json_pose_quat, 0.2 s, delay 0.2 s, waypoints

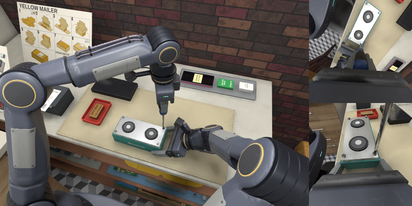R 412 -37 826, -3 81 -58, 100 3 0, 90. L 444 -44 1020, 0 0 -100, 90 44 0, 29. Base. Camera 69 -184 1542, 56 25 -79, 37 -93 -4
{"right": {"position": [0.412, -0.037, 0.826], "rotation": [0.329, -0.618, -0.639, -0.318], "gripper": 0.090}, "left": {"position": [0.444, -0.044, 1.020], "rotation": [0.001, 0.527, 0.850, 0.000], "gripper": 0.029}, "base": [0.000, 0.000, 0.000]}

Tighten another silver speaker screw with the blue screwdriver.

{"right": {"position": [0.412, -0.036, 0.825], "rotation": [0.333, -0.614, -0.639, -0.321], "gripper": 0.080}, "left": {"position": [0.444, -0.042, 1.014], "rotation": [-0.001, 0.848, 0.530, 0.001], "gripper": 0.000}, "base": [0.000, 0.000, -0.001]}
